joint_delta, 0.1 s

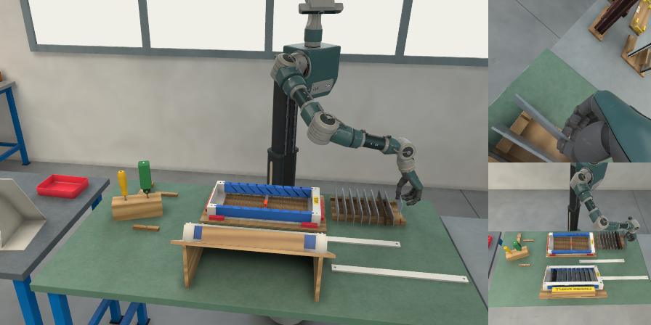R joints 63 16 -87 70 62 -60 13, 562 38 76, -23 -24 -94, 67 66 -34, 0, tips 17 32 124, 20 45 118, 5 44 113, -12 68 121, -28 70 109. Torso joints 879. Base. Camera 1316 -1350 926, -71 55 -43, 61 79 0

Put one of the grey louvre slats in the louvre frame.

R511584505639473490555500t500507500i500496498m501492496r500500500l500500500 T501 B500500500
